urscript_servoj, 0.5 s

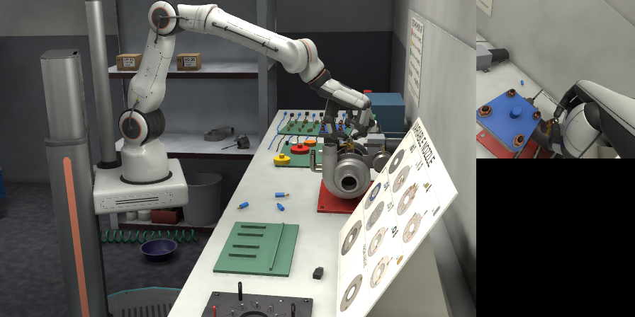R joints 36 14 96 15 39 -48, 637 -323 994, 6 -2 -100, 97 -25 6, 4, tips 21 47 155, 26 82 157, 9 64 89, -14 61 79, -31 59 72. Torso joints 427. Base. Camera 28 -1835 1450, 17 94 -30, 98 -19 -3
servoj([0.6218, 0.2514, 1.6672, 0.2568, 0.6876, -0.8351])
rq_move(247)
set_thumb([0.021, 0.047, 0.155])
set_index([0.026, 0.082, 0.157])
set_middle([0.009, 0.064, 0.089])
set_ring([-0.014, 0.061, 0.079])
set_little([-0.031, 0.059, 0.072])
set_torso([0.427])
set_base([0.000, 0.000, 0.0000])

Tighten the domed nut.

servoj([0.6218, 0.2517, 1.6690, 0.2567, 0.6853, -0.8323])
rq_move(231)
set_thumb([0.024, 0.042, 0.155])
set_index([0.024, 0.090, 0.157])
set_middle([0.009, 0.063, 0.097])
set_ring([-0.014, 0.059, 0.084])
set_little([-0.030, 0.055, 0.077])
